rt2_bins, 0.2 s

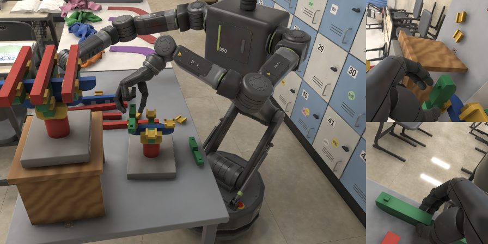R 669 -465 826, 16 21 -97, 79 -62 0, 16, tips 15 30 124, 23 61 125, 6 61 125, -10 40 64, -22 39 58. L 582 -48 996, 40 36 -85, -69 72 -2, 37, tips 15 -21 124, 24 -72 125, 6 -73 125, -10 -42 59, -22 -41 54. Base. Camera 1124 593 1571, -63 -50 -60, -65 76 5

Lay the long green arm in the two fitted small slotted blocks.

0 128 128 128 128 128 128 254 128 130 127 128 127 128 128 127 128 128 128 127 128 128 128 122 134 150 123 134 130 142 128 128 128 128 128 128 128 128 128 128 129 131 129 129 131 128 128 128
